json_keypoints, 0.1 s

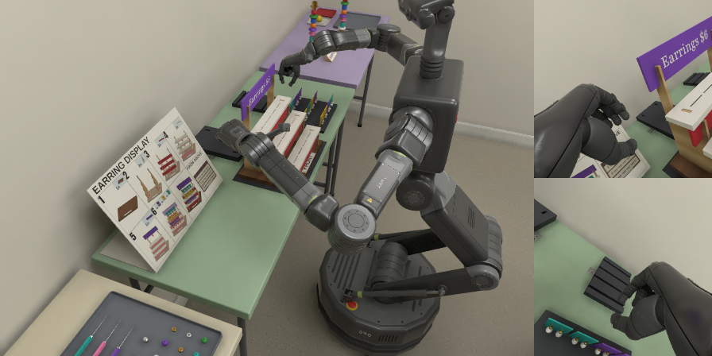R 550 -248 144, 14 2 -99, 99 0 14, 8, tips 15 30 124, 15 63 125, 6 44 74, -10 40 66, -22 39 60. L 511 289 223, 30 -48 -82, -78 37 -50, 30, tips 15 -25 125, 21 -70 126, 4 -69 125, -13 -70 121, -28 -72 109. Base. Camera 34 1214 977, 29 -70 -66, -92 -38 0
{"right": {"points": [532.7, -250.7, 263.0, 536.0, -247.8, 142.3, 563.9, -247.7, 146.3], "thumb": [14.7, 30.4, 124.3], "index": [15.2, 63.0, 125.3], "middle": [6.1, 44.1, 74.2], "ring": [-9.9, 40.2, 66.3], "little": [-21.6, 39.2, 59.7]}, "left": {"points": [475.2, 346.7, 322.1, 491.4, 298.3, 210.7, 530.7, 279.9, 235.6], "thumb": [14.9, -24.6, 124.5], "index": [20.9, -69.7, 125.6], "middle": [3.6, -69.5, 125.2], "ring": [-13.0, -70.2, 121.5], "little": [-27.5, -71.7, 109.2]}, "base": [0.0, 0.0, 0.000]}

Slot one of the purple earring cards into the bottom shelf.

{"right": {"points": [532.0, -251.5, 263.2, 535.2, -248.5, 142.5, 563.4, -248.5, 146.6], "thumb": [14.7, 30.2, 124.3], "index": [14.7, 63.4, 125.2], "middle": [6.0, 44.0, 74.2], "ring": [-10.0, 40.2, 65.7], "little": [-21.4, 39.2, 59.8]}, "left": {"points": [475.8, 345.9, 323.3, 491.7, 297.8, 211.6, 531.5, 279.1, 236.9], "thumb": [15.0, -24.4, 124.6], "index": [20.9, -69.5, 125.0], "middle": [3.6, -69.6, 125.2], "ring": [-13.0, -70.3, 121.5], "little": [-27.5, -71.5, 109.2]}, "base": [-24.5, 13.6, -0.012]}
